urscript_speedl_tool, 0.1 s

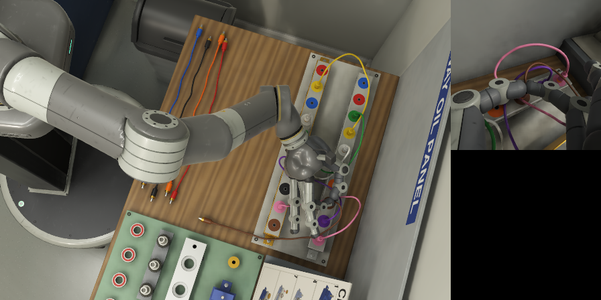R 255 1339 188, 52 50 -69, -73 -15 -67, 0, tips 0 -11 158, 30 94 177, 0 8 163, -30 107 171. Base. Camera 1408, 0 97 23, 100 0 0

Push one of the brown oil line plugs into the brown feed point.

speedl(in_tool([-0.019, -0.005, 0.014, 0.00, 0.00, 0.00]), a=5)
rq_move(255)
set_thumb([0.000, 0.000, 0.000])
set_index([0.000, 0.000, 0.000])
set_middle([0.000, 0.000, 0.000])
set_ring([0.000, 0.000, 0.000])
set_base([0.000, 0.000, 0.00])
